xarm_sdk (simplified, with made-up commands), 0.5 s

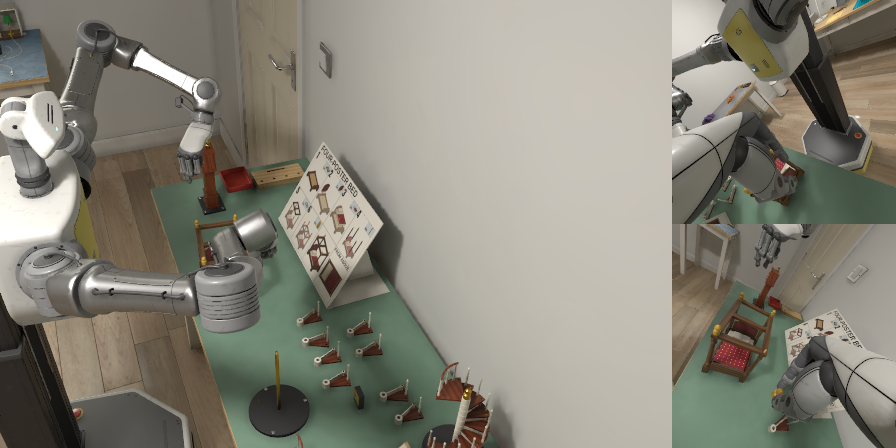R 507 -30 223, 0 -1 -100, 30 95 -1, 1, tips 16 37 134, 18 61 136, 7 47 74, -11 44 66. L 382 340 263, 0 0 -100, 50 87 -1, 11, tips 15 -31 134, 17 -70 135, 7 -47 80, -11 -43 71. Base. Camera 346 -1270 1376, 21 75 -63, 97 -25 3
right.set_servo_cartesian([507.5, -30.4, 222.8, -179.3, 0.3, 162.7])
right.set_gripper_position(10)
right.move_thumb(16.3, 36.9, 134.2)
right.move_index(17.7, 61.2, 135.7)
right.move_middle(6.7, 47.4, 74.3)
right.move_ring(-11.2, 44.0, 66.0)
left.set_servo_cartesian([381.9, 340.0, 263.2, -179.7, -0.1, 150.1])
left.set_gripper_position(94)
left.move_thumb(15.3, -31.0, 134.1)
left.move_index(16.5, -70.5, 135.4)
left.move_middle(7.2, -46.8, 79.8)
left.move_ring(-10.6, -43.3, 71.0)
base.move(0.0, 0.0, 0.0)

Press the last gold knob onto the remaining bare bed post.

right.set_servo_cartesian([486.7, 64.7, 211.4, -179.5, 0.3, 174.5])
right.set_gripper_position(0)
right.move_thumb(16.3, 41.2, 133.2)
right.move_index(17.8, 57.2, 134.2)
right.move_middle(6.7, 47.4, 74.8)
right.move_ring(-11.3, 44.0, 66.3)
left.set_servo_cartesian([381.9, 340.7, 262.9, -179.7, -0.1, 150.1])
left.move_thumb(15.6, -30.6, 134.1)
left.move_index(16.4, -70.2, 135.3)
left.move_middle(7.1, -46.9, 80.0)
left.move_ring(-10.6, -43.3, 70.8)
base.move(-0.1, 0.1, 0.0)
